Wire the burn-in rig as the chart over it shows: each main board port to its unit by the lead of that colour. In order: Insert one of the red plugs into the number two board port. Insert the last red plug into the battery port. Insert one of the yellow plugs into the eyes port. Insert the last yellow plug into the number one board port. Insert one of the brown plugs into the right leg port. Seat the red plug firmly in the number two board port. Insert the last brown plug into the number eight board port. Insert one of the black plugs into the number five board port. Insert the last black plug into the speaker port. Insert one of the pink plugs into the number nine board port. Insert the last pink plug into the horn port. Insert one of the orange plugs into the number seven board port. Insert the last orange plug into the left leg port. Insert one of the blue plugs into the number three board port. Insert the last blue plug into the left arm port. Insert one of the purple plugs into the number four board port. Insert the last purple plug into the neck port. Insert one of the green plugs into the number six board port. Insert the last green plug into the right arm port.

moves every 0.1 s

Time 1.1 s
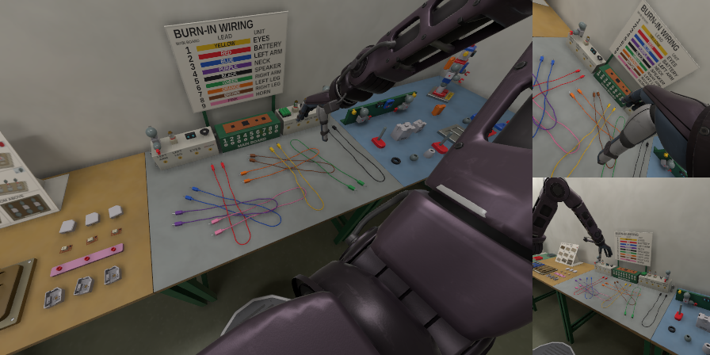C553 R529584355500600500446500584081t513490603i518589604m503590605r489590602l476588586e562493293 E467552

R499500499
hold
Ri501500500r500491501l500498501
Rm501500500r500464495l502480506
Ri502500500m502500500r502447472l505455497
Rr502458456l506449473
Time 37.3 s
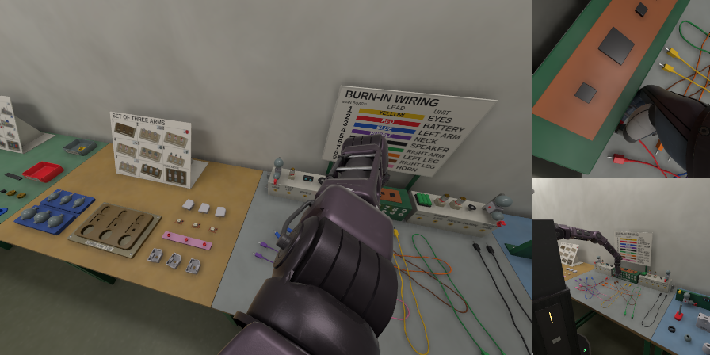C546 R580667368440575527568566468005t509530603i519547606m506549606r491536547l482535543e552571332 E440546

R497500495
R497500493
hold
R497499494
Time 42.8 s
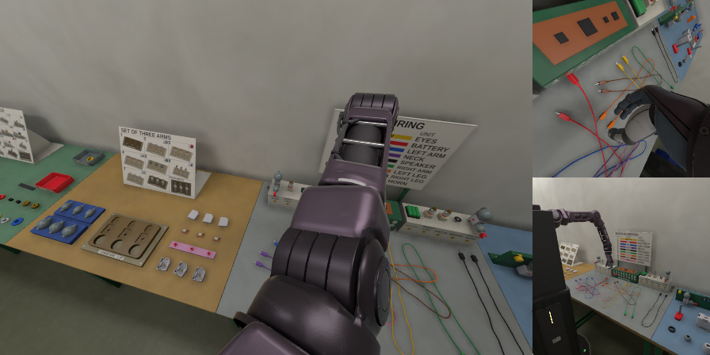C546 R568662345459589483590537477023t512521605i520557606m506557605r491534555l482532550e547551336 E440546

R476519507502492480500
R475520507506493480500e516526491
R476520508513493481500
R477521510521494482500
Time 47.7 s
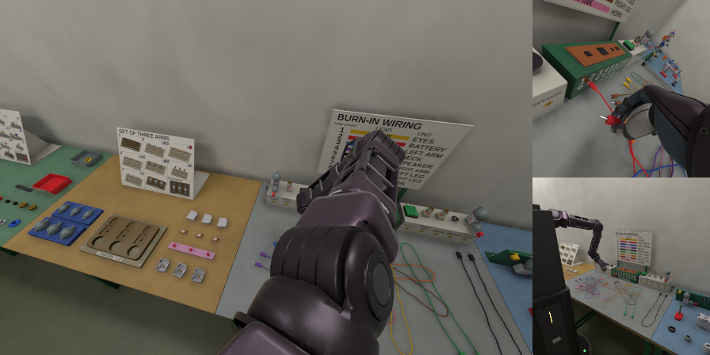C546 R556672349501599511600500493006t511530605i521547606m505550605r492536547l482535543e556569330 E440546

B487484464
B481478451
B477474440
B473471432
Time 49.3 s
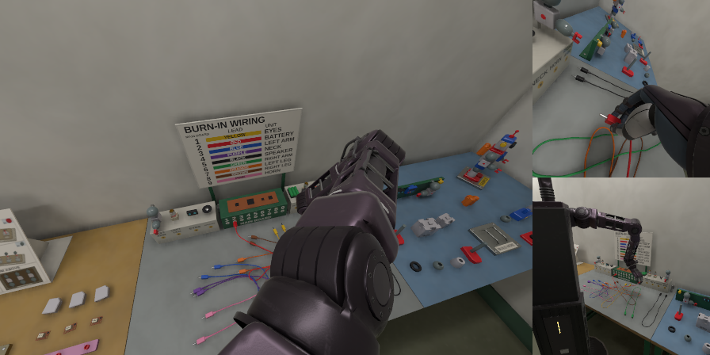C546 R555672349500599511600500493006t513529605i521548606m505549604r492536547l482535543e556569330 E440546

hold
R493502499499497507500
R484505498497493515500
R475511497495489522500
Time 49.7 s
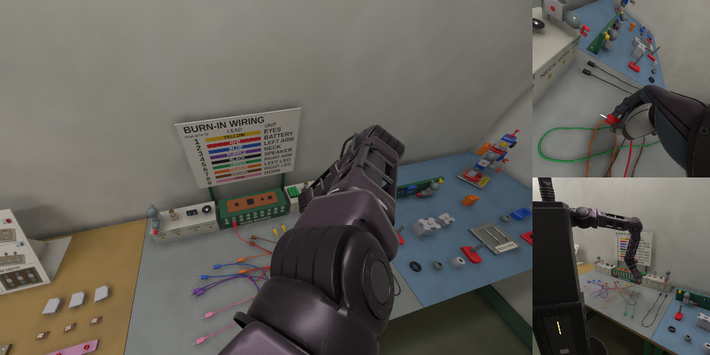C546 R551674348488599508599513499006t513529605i521548606m505549604r492536547l482535543e555567331 E440546

R472516498494488525500t503517494i496488495
R475523505495490521500t503518493i496487495m500495498
R481526511496493513500t503520492m500494497
R488519509498497506500
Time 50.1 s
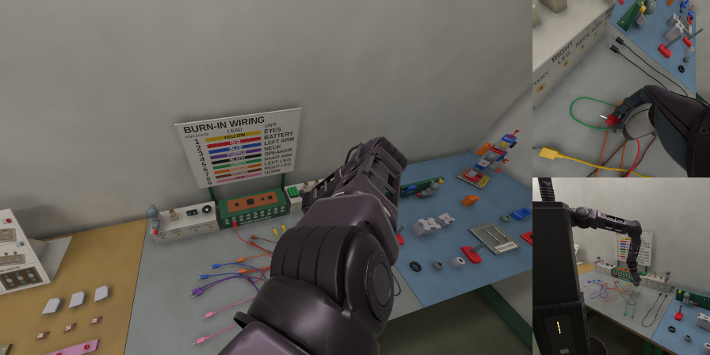C546 R542683351464593499593536509006t512530605i521548606m505549604r492536547l482535543e557572328 E440546

R494508504
Rt504517494m500495498
Rt504514496i497489496m500496499
hold
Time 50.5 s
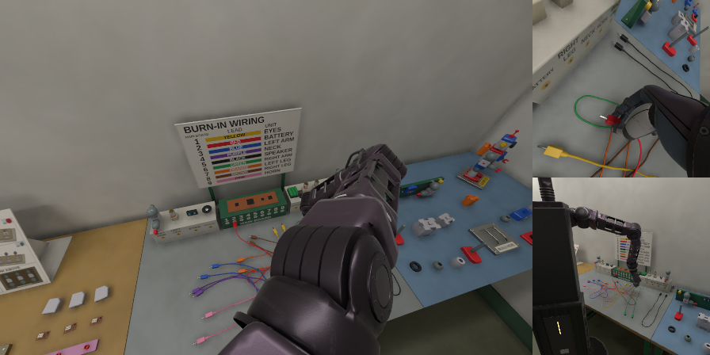C546 R541683351463593499592537509006t512530605i521548606m505549605r492536547l482535543e558575326 E440546

Rm500496498
hold
R500500499
hold
hold
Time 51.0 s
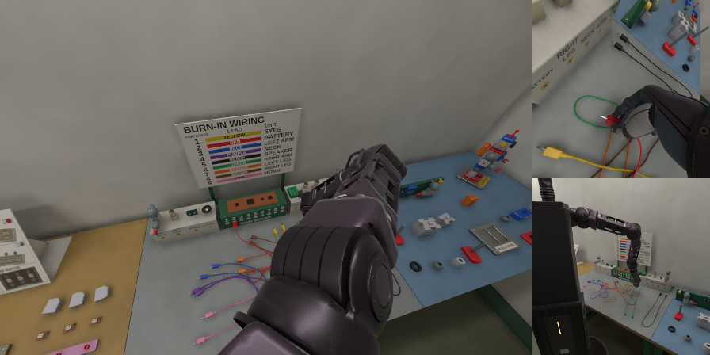C546 R541684351463593499592537509006t512530605i520548606m505549605r492536547l482535543e558576326 E440546

hold
R496499512500502500500
R492499526500504500500
R490499534499505500500
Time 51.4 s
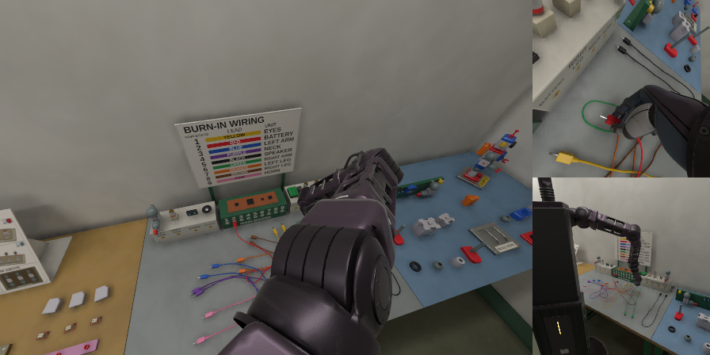C546 R540684358463593500593537506006t512530605i520548606m505549605r492536547l482535543e557578326 E440546

R490500534499505499500t503516494i497488495m500495498
R491500528499505499500t503518493i497487495m500494498
R492499521500504500500t504520492i497486494m500493497
R496499511
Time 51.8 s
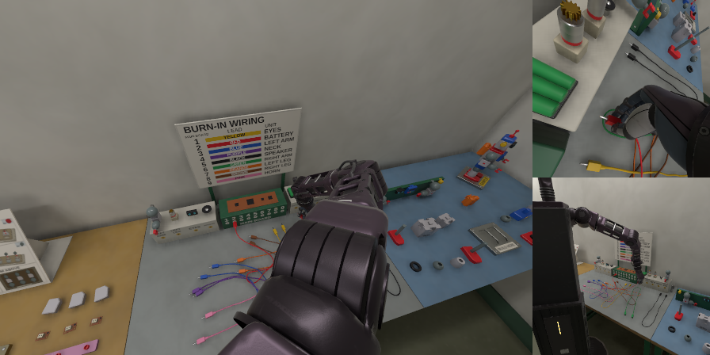C546 R537684368463593500593537500006t511530605i521547606m505550605r492536547l482535543e553585325 E440546

R498499504t504516494i497487495m500494497
Rt504514495i497489496m500495498
Ri496489496
hold
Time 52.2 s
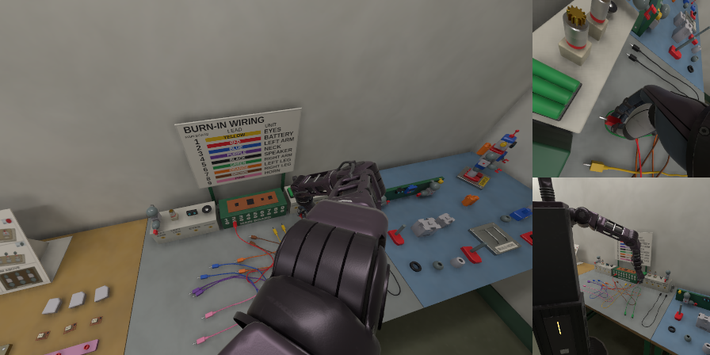C546 R537684369463593501593537500006t511530605i521547606m506550605r492536547l482535543e552586325 E440546

R500502502500501499500t505515495
R499505505498504498500
R498508506497505498500
R497507505496505499500
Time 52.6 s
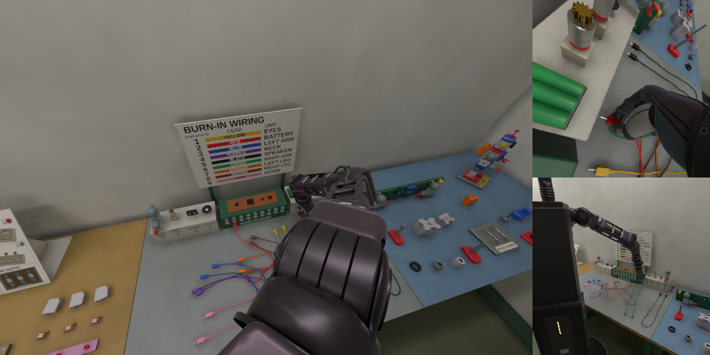C546 R537686371465594500593535495006t512529605i520547606m506549605r492536547l482535543e549590325 E440546

R498505504
R498502503
R498500504
R498499504
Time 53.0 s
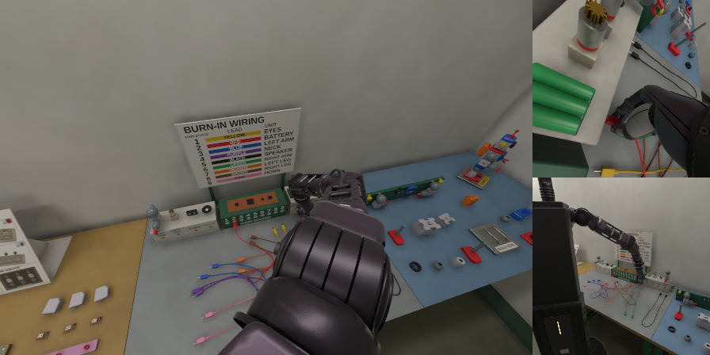C546 R536687373465594499593535492006t512529605i520547606m506549605r492536547l482535543e546593325 E440546

R498499504
R498499504
R498499504
R498499504
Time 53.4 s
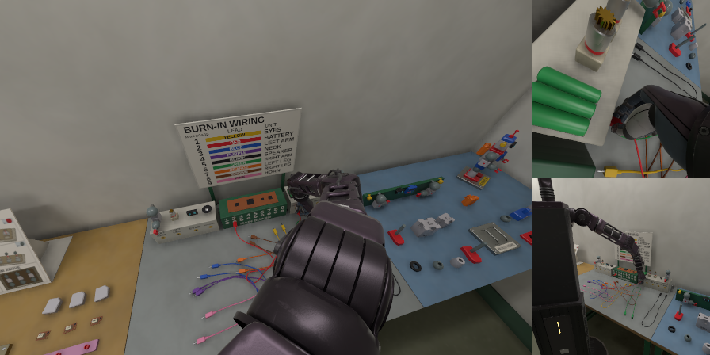C546 R536687374465594499593535492006t511530605i520547606m506550605r492536547l482535543e544595326 E440546

R498499503t505516494
Rt506518493i498488495m499494497
R498499502t507520492i497487494m499492496
hold
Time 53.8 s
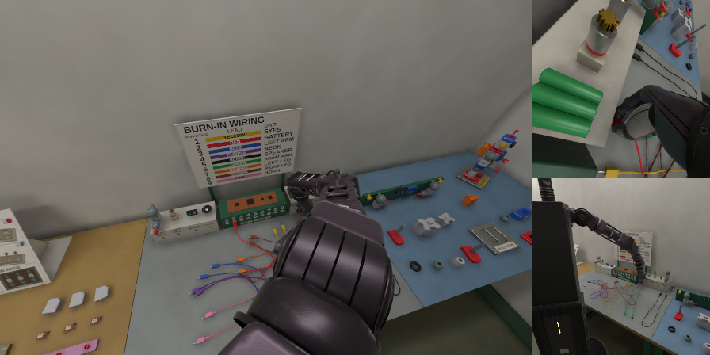C546 R535687375465594498593535492006t510530604i520547606m505550605r492536547l482535543e543595326 E440546

hold
R499499500t508523490i498485494m500490496
Rt509534481i497479490m499485492r500500501l500500501
R499498501500501500500t510539475i495476487m499482490
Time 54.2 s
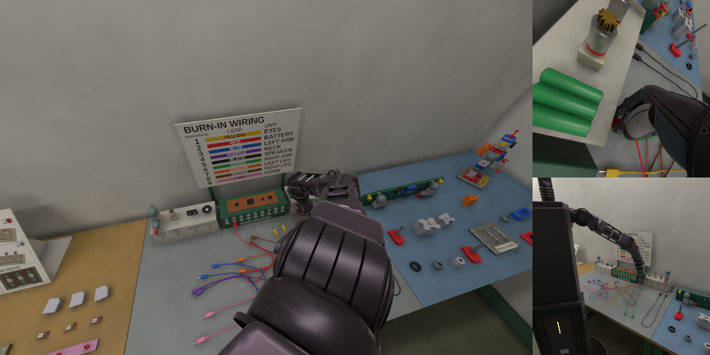C546 R535687375465594499593535492005t509530604i520546606m501549604r492536547l481535543e543595326 E440546

R498498503t508539475i494478488
R497499505r500500499l500500499
R495499508501500500500t509539475i494477488m500481489
R493499507
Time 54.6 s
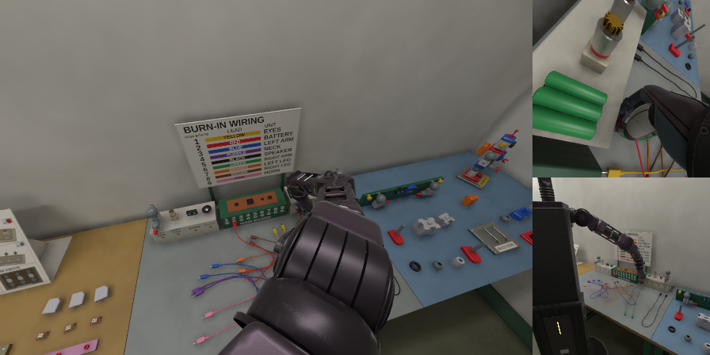C546 R535687376465594498593534491004t508532604i521546606m505551605r492536547l481535543e541596326 E440546

R492498508
R492497509
R492496509
R494496509
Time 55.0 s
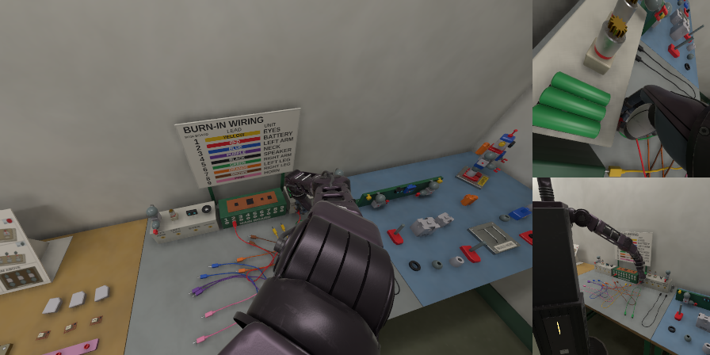C546 R534687377466594497594534491003t507535603i521548607m504553605r492536547l481535542e538597327 E440546

R496496509
R496498509
R496499509
hold
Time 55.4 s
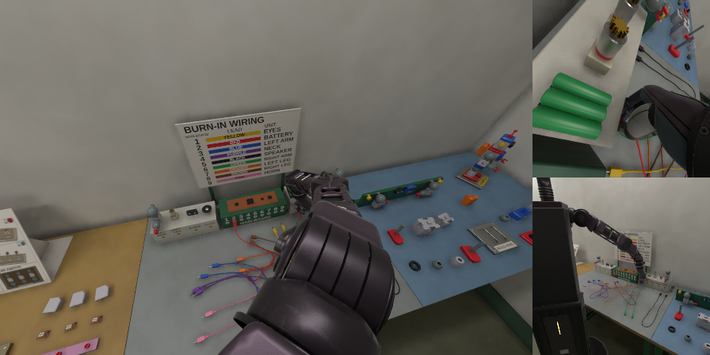C546 R535687378466594497594534491003t506535603i521547606m503553605r492536547l481535542e537597328 E440546

hold
hold
R498499505
R499499502
R500499499
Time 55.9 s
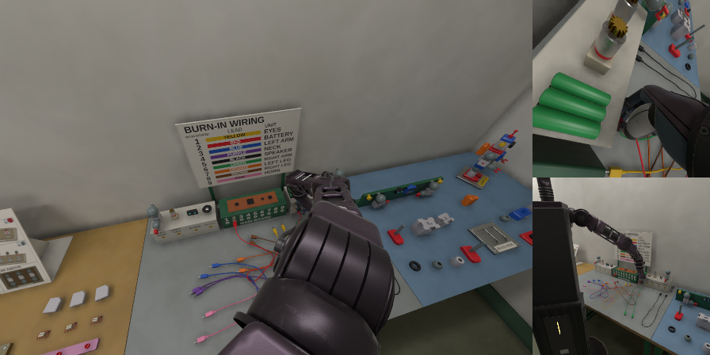C546 R535687377466594498594534491003t507534603i522547606m504552605r492536547l481535542e539597327 E440546

R500498497
R500498497
hold
hold
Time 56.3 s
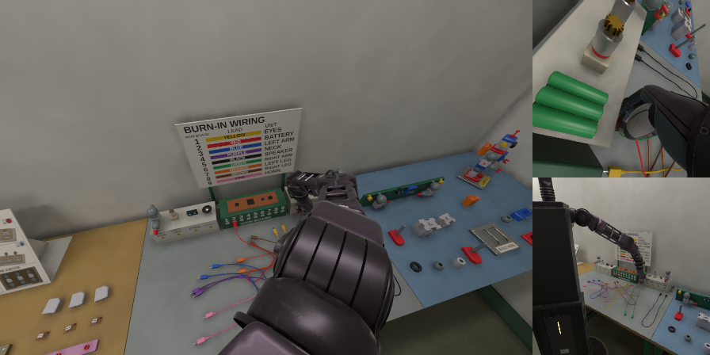C546 R535687375465594499593535491003t508534603i522547606m504552605r492536547l481535542e542595326 E440546

R500499497
R501499497
R501499497
hold
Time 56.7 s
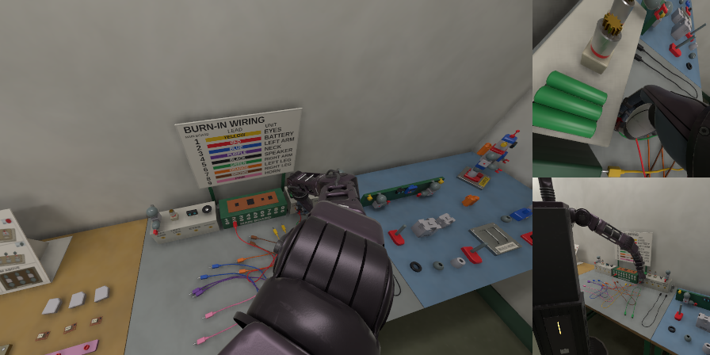C546 R535687375465594499593535492003t509534603i522547606m504551605r492536547l481535542e543595325 E440546

hold
Rt509533480i493479490m500481490r500500501l500500501
Rt506517492i497491496m500490495r500499503l500500502
Rt504496500i499504499m501502499r500498507l501499503
R501499497t504489501i498510499m502506500r500499505l501498504
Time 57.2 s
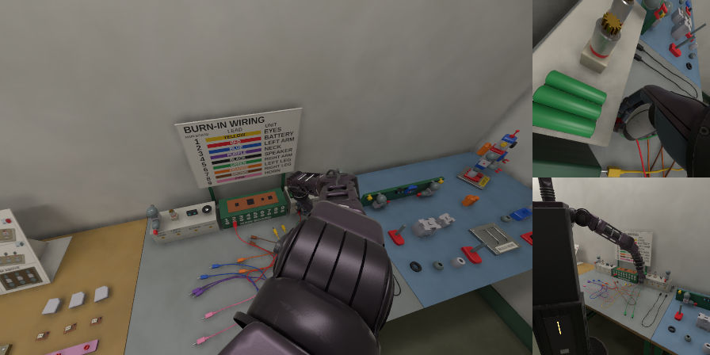C546 R535687375465594499593535492006t510531604i522548606m504551605r492535550l481535544e543595325 E440546

Rt503489500i498511499m501507500
Rt503490501i499507500r500500502
Rt501497500i500502500m500501500l500500501
Rr500500502l500500501
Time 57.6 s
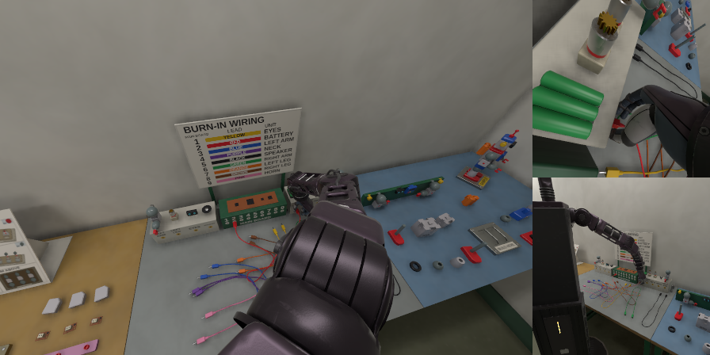C546 R536687375465594499593535492026t514520604i520558605m505558605r492534554l482533547e543595326 E440546

R501496497t499502500i500499500l500500501
R504490493r500500501l500500501
R510480483l500499502
R516469467l500500501e532438512
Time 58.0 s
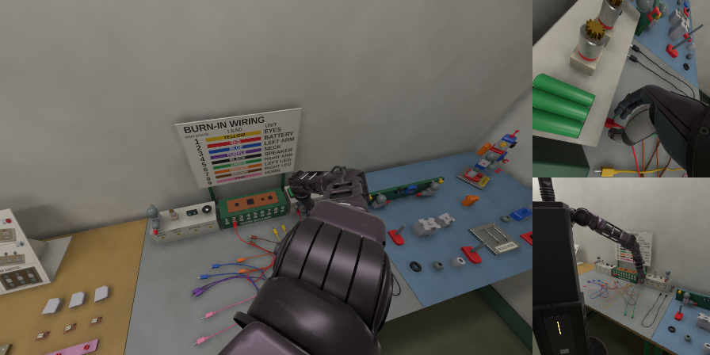C546 R538684372465594499593535492023t513521604i520557605m505557605r492534555l482533549e549589326 E440546

R518465455l501500501
R515470451499500500500
R510480460
R504490477
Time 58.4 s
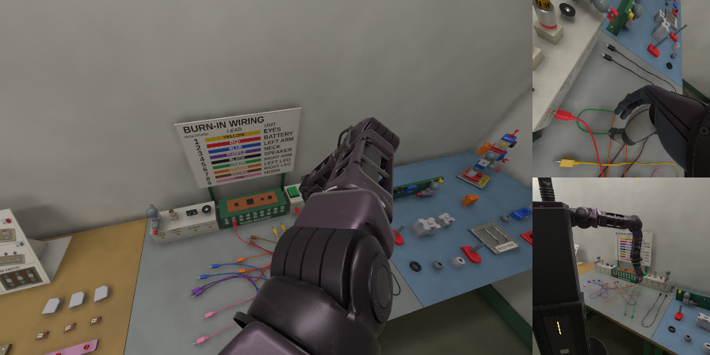C546 R543672356465594500593535493023t513522604i520557605m505557605r492534556l483533550e551562334 E440546

R501496492
hold
hold
R499503508501497502500
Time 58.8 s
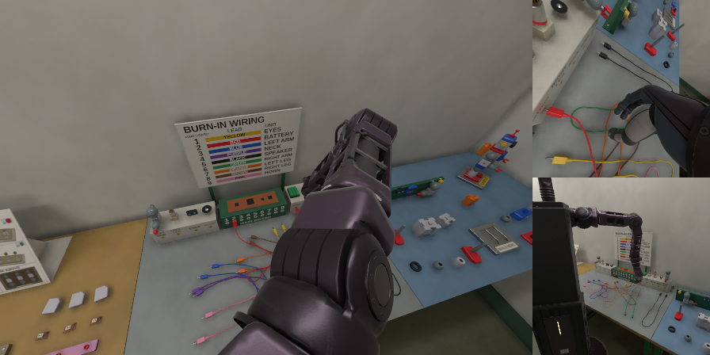C546 R544671354465594499593535492023t513522604i520557605m505557605r492534556l483533550e550560334 E440546

R497507518502494505500
R495512528503492507500
R494515532504492508500
R492518532504493507500
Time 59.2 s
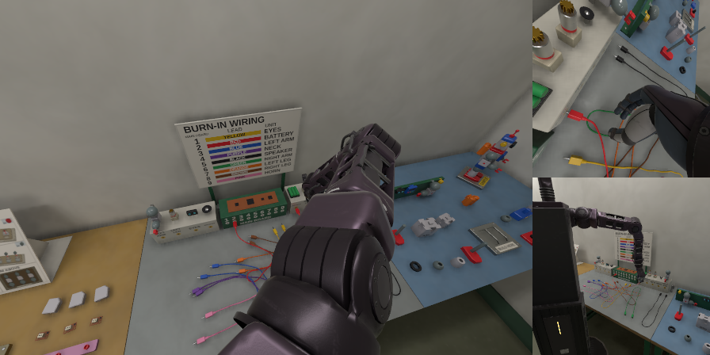C546 R542676364458591499591542502023t513522604i520557605m505557605r492534556l483533550e554569331 E440546

R489520529503494506500
R486522523502496504500
R486521515
R488518508501499501500
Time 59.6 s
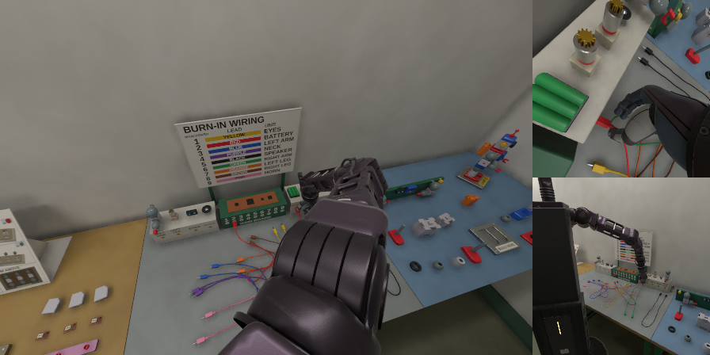C546 R538684373452588498587548508023t513522604i520557605m505557605r492534556l483533550e552586326 E440546

R490513503
R494507500
hold
hold
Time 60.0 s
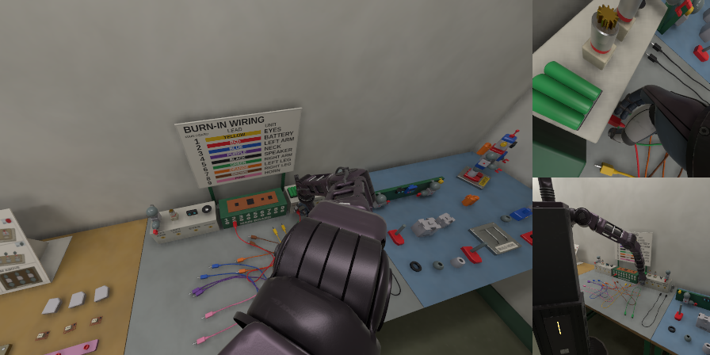C546 R535687374452587498587548509023t513522604i520557605m505557605r492534556l483533550e549591325 E440546

hold
Rt500505500i500495500m500496500
hold
Rt500505500i500495500m500496500
Rt500504500i500495500m500496500
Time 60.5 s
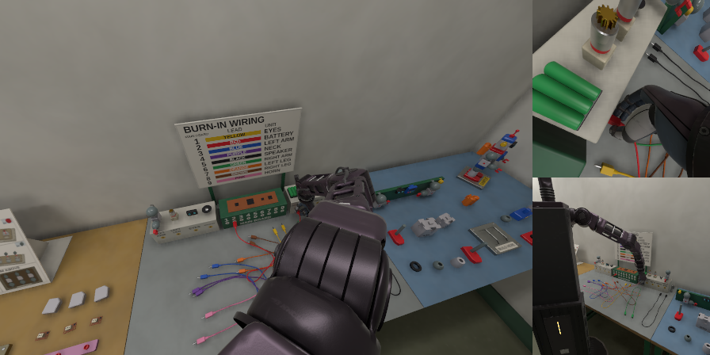C546 R535687374452587498587548509014t513526604i520552605m505553605r492534556l483533550e549591325 E440546

Rt500504500i500495500m500496500
Rt500505500i500494500m500496500
Rt500499500i500499500m500496501
Rt500499499m500495500
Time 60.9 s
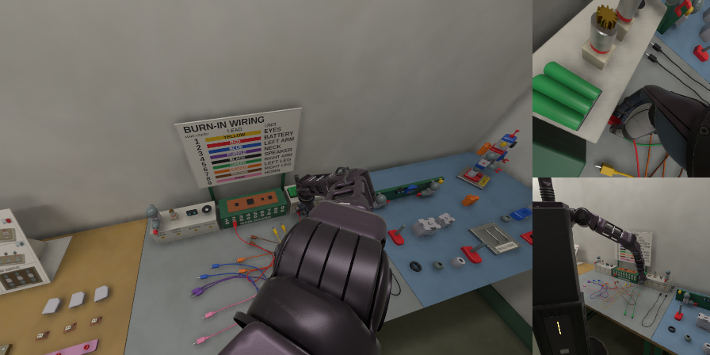C546 R535687374452587498587548509009t513528605i521549606m505549606r492534556l483533550e549591325 E440546

Rt501509497i499495498m500498498
Rt501517495i498491497m500497497r500500497l500500498
hold
Rm500495498l500500498
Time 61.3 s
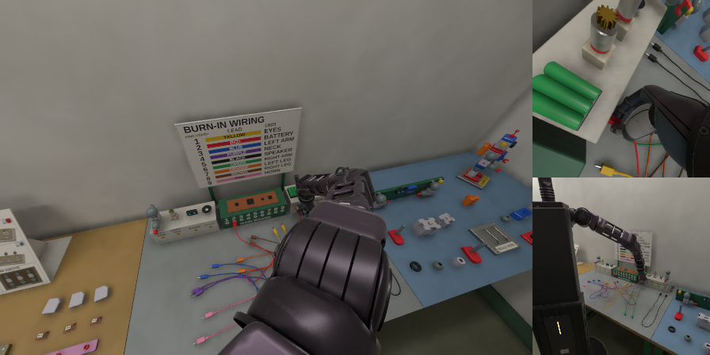C546 R535687374452587498587548509007t512530604i520548606m506549605r492534553l482533548e549591325 E440546

Ri498491497r500500498l500500498
Rr500500498
Rt502514495m499494497r500500498l501500498
Rr500500498
Rt502515495i498490496r500500498l500500498
Rt503519493i498488495m499492496r500500498
Rt505529486i496483492m499487493r499501498l500501499
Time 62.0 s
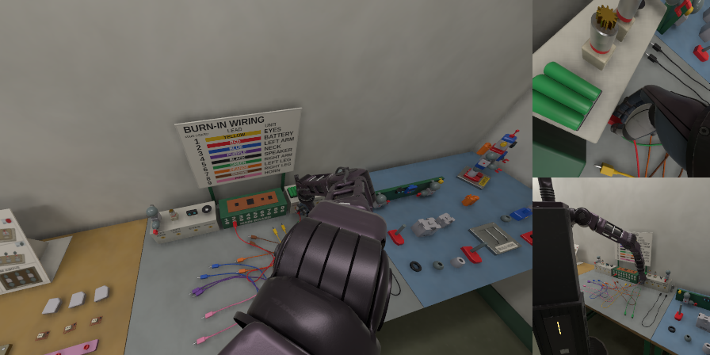C546 R535687374452587498587548509006t512530604i521548606m505548604r492534549l482533544e549591325 E440546

Rt506535481i495481491m499485492l500501499
R498499500t506536479i494481491m500485491
R497498502t506536478i494480490m499484491r500501499l500501499
R496498505t506539475i493478489m497482490
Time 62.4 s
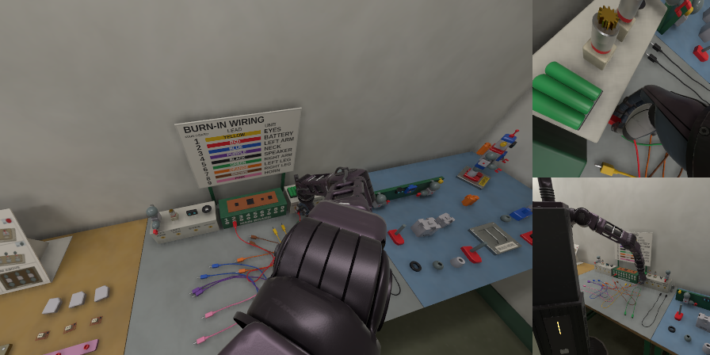C546 R535687375452588498587548509004t511531604i521548606m504548604r491535548l482535543e549591325 E440546

R496499506r500501499
R494499507
R493498509i493477489m498481489
R492497510
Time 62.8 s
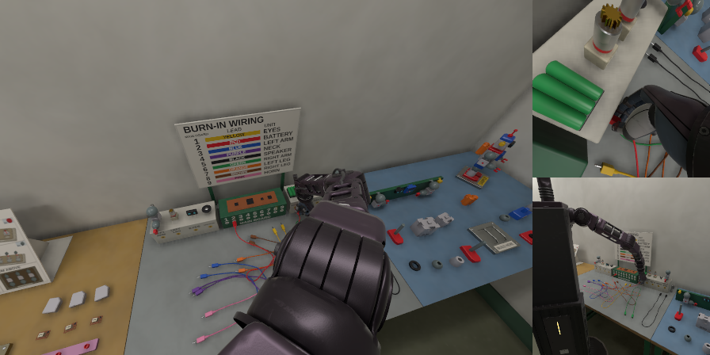C546 R534688376452588497587548508004t511532604i522548606m505549605r492536547l482535543e546593326 E440546

R492496511
R494495511
R495496511
R495497512
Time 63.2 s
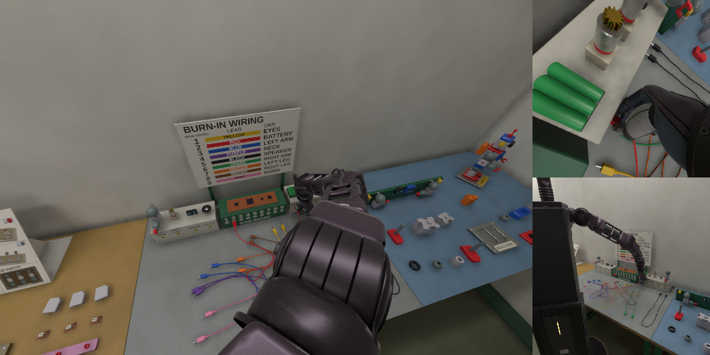C546 R535688376453588496588548508004t511532604i522548606m505549605r492536547l482535543e546593327 E440546

R495498512
R494498512
hold
hold
R492499510
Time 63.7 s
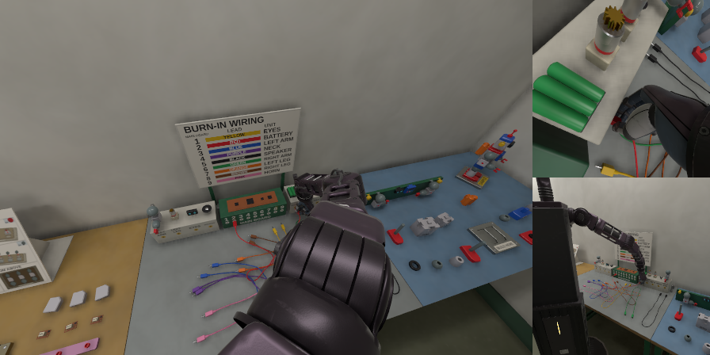C546 R535688377453588496588548508004t511532604i522548606m505549605r492536547l482535543e545594327 E440546

R490498509
R490496509
R490495509
R492494509
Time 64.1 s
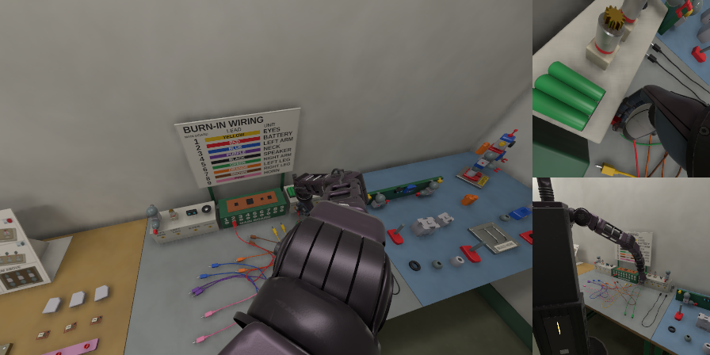C546 R534688376453588496588547508004t511533604i522548607m505549605r492536547l482535543e545593327 E440546

R495493510
R497495510
R499498509
R499501506t506538476i492475487m498479488
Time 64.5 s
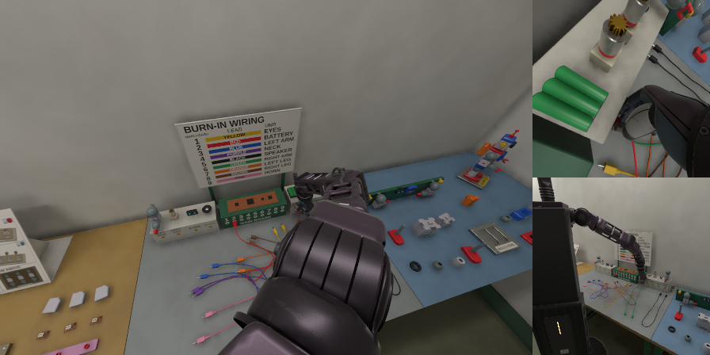C546 R534687377452588497587548508004t512532604i522549607m505549605r492536547l482535543e546592326 E440546

R499502506
R497501507
R495500508
R495499508
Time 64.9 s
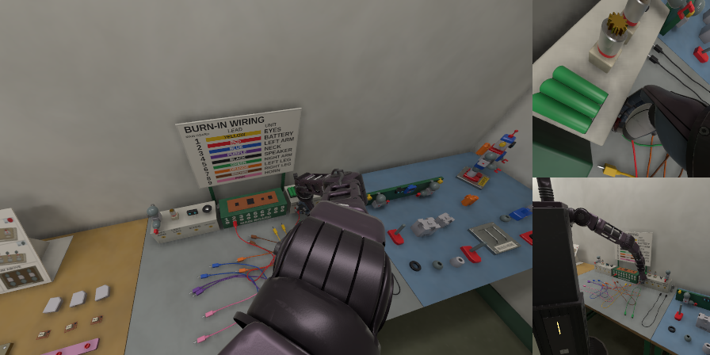C546 R535688377452588497587548508004t511531604i522547606m505548605r492536547l482535543e545594327 E440546

R495499508
hold
hold
R498499504
R499499501
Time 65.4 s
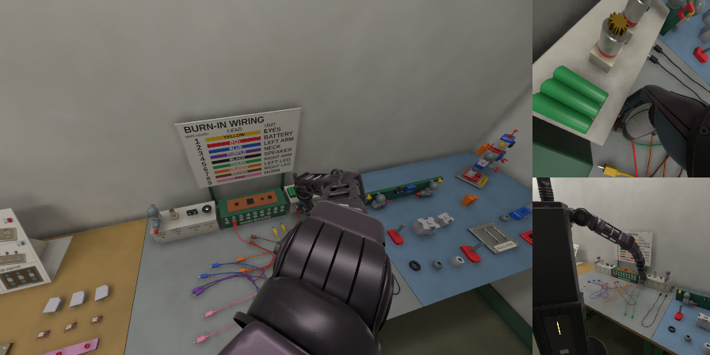C546 R535687377452588497587548508004t511531604i522548606m505548605r492536547l482535543e545593327 E440546

R500499498
R500499496
hold
R500500497
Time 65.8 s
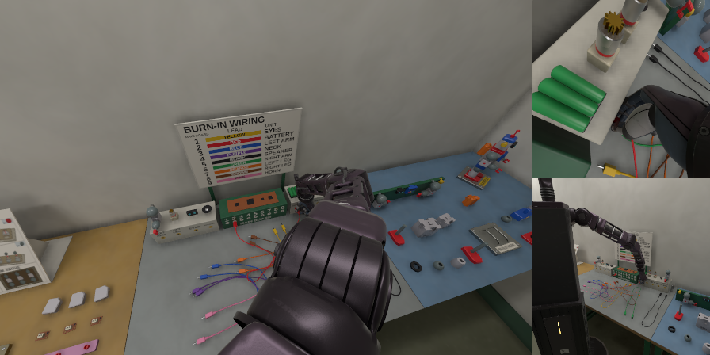C546 R535687375452587498587548508004t512531604i522548606m506548605r492536547l482535543e548591325 E440546

Rt506540475
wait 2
R500500496
R501500495
hold
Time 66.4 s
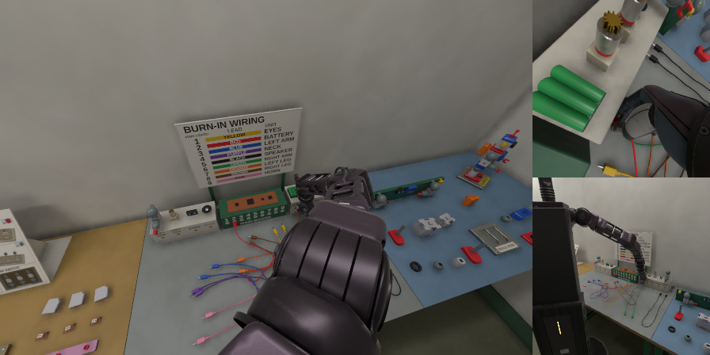C546 R535687375451587499587549509004t513531604i522548606m506548605r492536547l482535543e549591325 E440546

hold
Rt506540476i493478489
Rt504530484i495483492m498487492r500500501l500500501
Rt501509496i498498498m499500498r500499503l500499503
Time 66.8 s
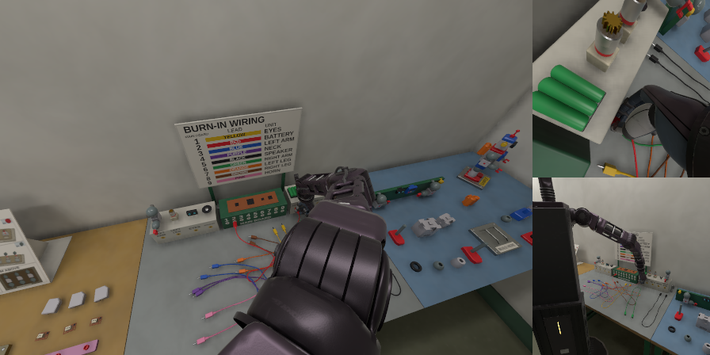C546 R535687375451587499587549509005t513530605i517549606m505548605r492536548l482535544e549591325 E440546

Rt500493500i501510500m500508500r500499505l500499504
Rt499491500i503510500m500510501r500499504l500499503
Rt498490500i501508499m500509501
Rt499494500i500502499m500503500r500500502l500500501
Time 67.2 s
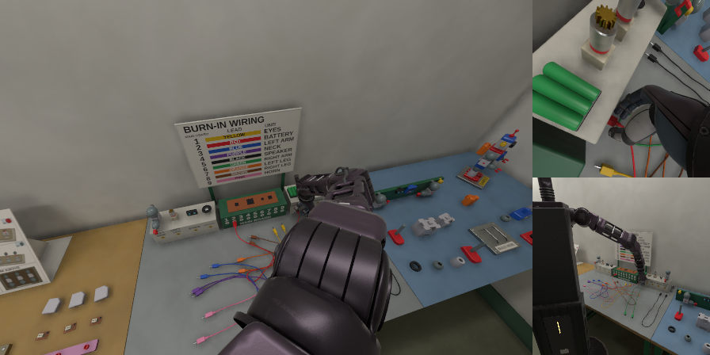C546 R536687375452587498587548509024t512521604i520558605m505558605r492534552l482534547e549591325 E440546

Rt500499500l500500501
R499498499i500499500m500499500r500500502l500500501
R501496497l500500501
R504491494
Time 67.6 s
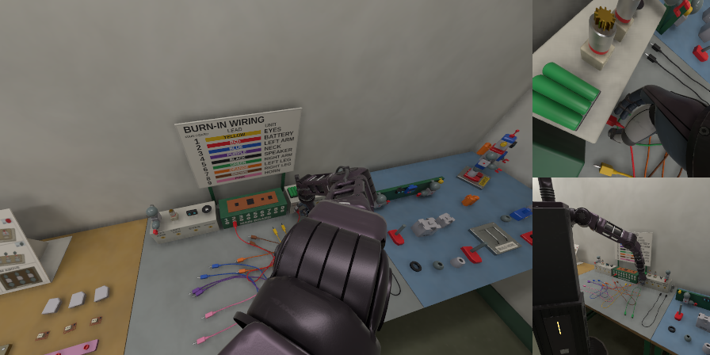C546 R536687374452587498587548509023t513521604i520557605m505557605r492534554l481534548e550590325 E440546

R511483486r500500501l501500501
R516474476
R517470467
R514472461
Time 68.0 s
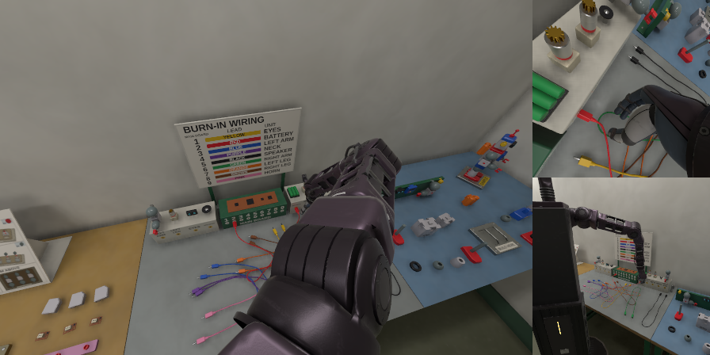C546 R541679367452588499587548509023t513521604i520557605m505557605r492534555l482534549e555574328 E440546

R510477462l500499501
R507482467e477463518
R504489479
hold
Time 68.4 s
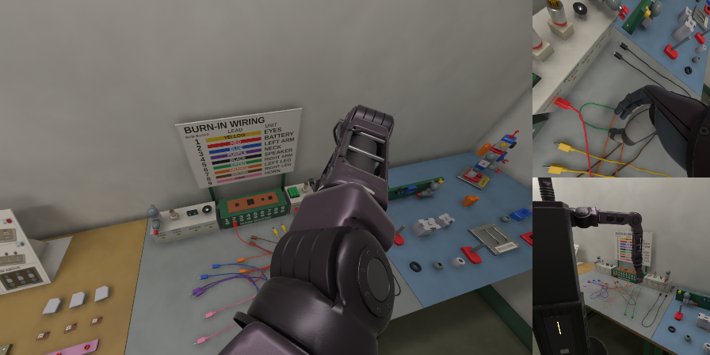C546 R545672355452588499587548509023t513521604i520557605m505557605r492534555l482533550e548558335 E440546

hold
R499499498
hold
hold
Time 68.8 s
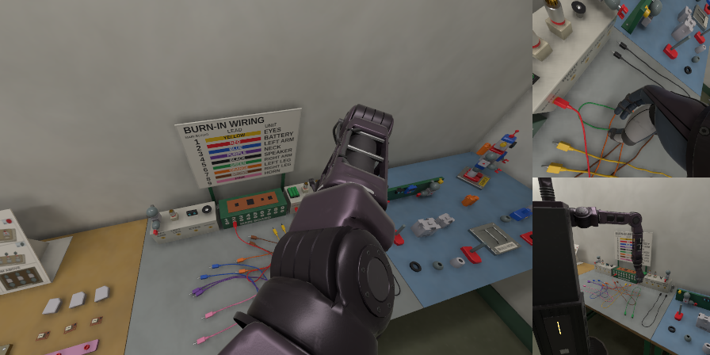C546 R545672354452587498587548509023t513521604i520557605m505557605r492534555l482533550e548558336 E440546

B503503500
B512511499
B523523499
B532531498
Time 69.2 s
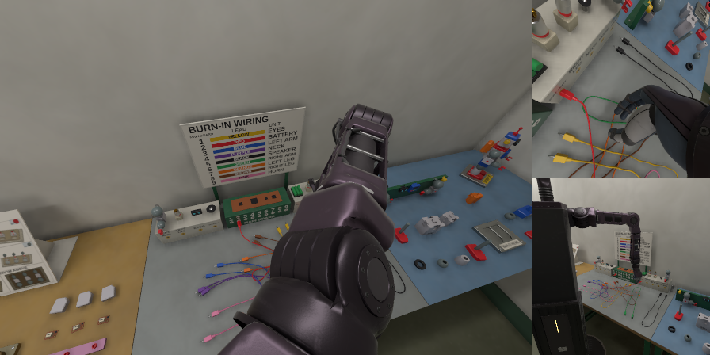C546 R543672354451587498587549509023t513521604i520557605m505557605r492534555l482533550e547557336 E440546

B536535498
B533531499
B524523499
B512511499
